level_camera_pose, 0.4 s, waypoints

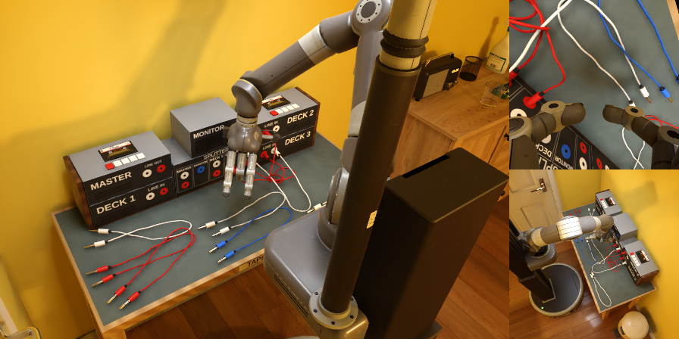R -6 873 1057, -7 99 -9, -7 -9 -99, 20, tips 0 -23 158, 30 125 157, 0 21 160, -30 123 158. Camera 996, 3 63 78, 100 -4 0
R499718514493599491493491401020t500500500i500500500m500500500r500500500

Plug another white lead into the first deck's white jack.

R483730493503599489538489408021m500501499r500502498
